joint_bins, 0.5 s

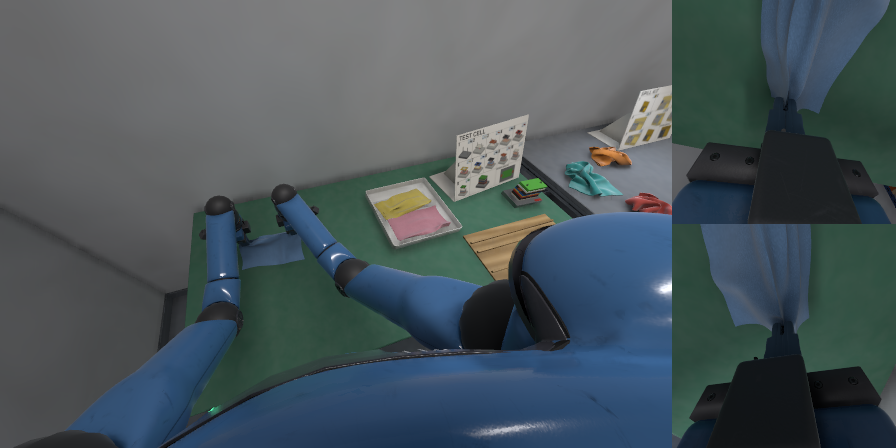R joints -22 33 70 -2 -97 -68, 611 -8 889, 11 0 -99, 99 0 11, 2. L joints -4 29 76 0 -100 -86, 621 179 882, 9 0 -100, -100 0 -9, 4. Torso joints 697. Base. Head -17 54. Camera 100 -22 1613, 55 -17 -81, -30 -95 0

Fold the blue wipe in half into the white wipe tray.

131 102 203 116 109 120 0 115 108 193 121 116 139 15 128 128 128 128 128 128
